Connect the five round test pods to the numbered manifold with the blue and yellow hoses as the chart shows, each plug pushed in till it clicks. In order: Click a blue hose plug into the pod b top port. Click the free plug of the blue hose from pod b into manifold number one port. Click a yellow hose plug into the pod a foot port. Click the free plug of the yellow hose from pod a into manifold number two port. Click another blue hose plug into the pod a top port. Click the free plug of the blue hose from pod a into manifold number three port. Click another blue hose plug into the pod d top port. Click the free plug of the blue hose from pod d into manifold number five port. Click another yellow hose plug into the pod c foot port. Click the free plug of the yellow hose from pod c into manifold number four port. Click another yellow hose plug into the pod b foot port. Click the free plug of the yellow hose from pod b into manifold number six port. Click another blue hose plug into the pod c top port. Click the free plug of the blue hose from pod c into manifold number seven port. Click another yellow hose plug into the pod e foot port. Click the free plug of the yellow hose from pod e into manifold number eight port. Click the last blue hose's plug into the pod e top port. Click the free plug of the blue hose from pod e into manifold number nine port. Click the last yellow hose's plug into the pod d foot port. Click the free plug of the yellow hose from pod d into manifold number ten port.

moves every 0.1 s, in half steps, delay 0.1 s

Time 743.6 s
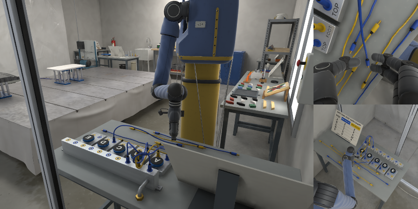C520 R525632495500600499508501600024t500476659i515522660m485522660e507602616

R516518505496478514500
R519524506494472519500
R518522504494470519500
R519522506494470519500
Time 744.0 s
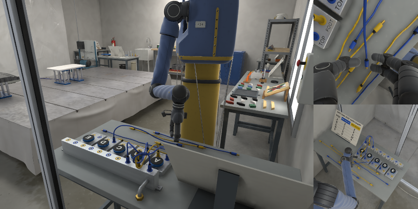C520 R527636495490599496492503600024t500476659i515523660m485522660e500601617

R516524505495474516500
R510528503495484510500
R504532499
R500528500
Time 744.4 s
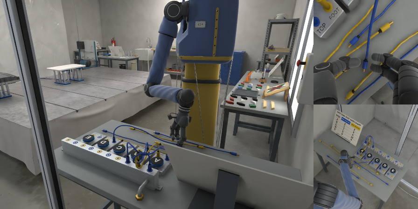C520 R529642496481598491477505597024t500476659i515523660m485522660e494599618

R500518500
R501508502
hold
hold
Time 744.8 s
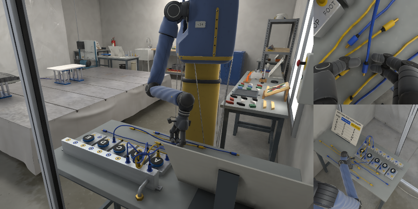C520 R529646495481598490477505597024t500476659i515523660m485522660e496600620

hold
Rt500507500i500495500m500495500
hold
Ri500495500m500495500
Rt500503500i500495500m500494500
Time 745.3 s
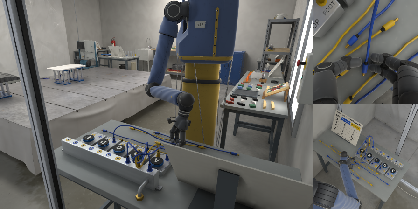C520 R529646495481598490477505597014t500482659i515519660m485518660e496600620

Rt500502500i500495500m500495500
Rt500503500i500495500m500495500
Rt500498500i500495500m500500499
Ri500495499
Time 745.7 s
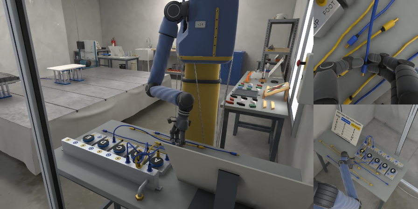C520 R529646495481598490477505597008t500484659i515514660m485514661e496600620

Ri500495499
Ri500495500
Ri500495500
Ri500495500
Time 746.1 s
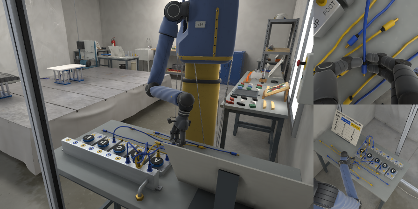C520 R529646495481598490477505597008t500481659i515508660m485515660e496600620

Rt500502499i500498500
Rt500505498i500498498m500497499
Rt500509496i500496497m500495498
Rt500510495i500494496m500493497
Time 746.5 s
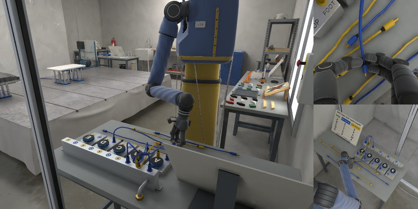C520 R529646495481598490477505597005t500482659i515506660m485514660e496600620

R501490502m500493497
R496478501t500509496
R490460501496494501500
R482438504490484501500i500493497
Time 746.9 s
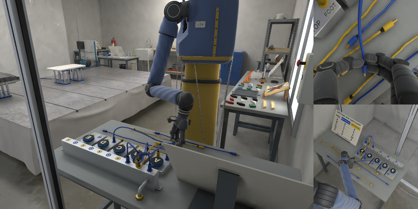C520 R528643495481598490477506597002t500484658i515506659m485513659e494600620

R475420506484476503500m500493497
R468408507480472505500
R465406503477470506500t500509495
R463410504475470508500i500492496
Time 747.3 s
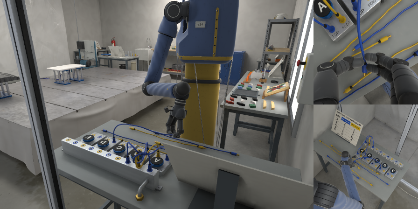C520 R522627496482595475460516590002t500485659i515506660m485512659e487599628

R458414500474472511500m500493497
R447420499475474513500
R438434491474476515500
R431446483472478518500t500509495
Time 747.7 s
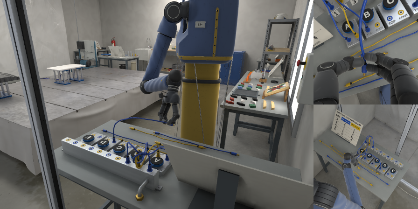C520 R512610495483588456442527577001t500485659i515505661m485512659e487599639

R423460478471480520500
R418474475471482520500e637534568
R416488478470484523500e618524561
R415498480470486525500
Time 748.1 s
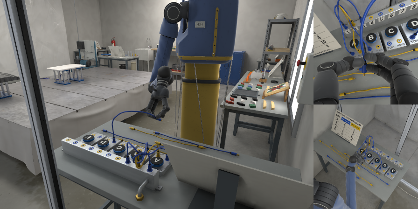C520 R496602489481575437428532561001t500485659i515505661m485512659e510605651

R413504481471488527500
R410508478469490527500e456486551
R413510473470492529500e443484545
R419510466472494529500e450486527
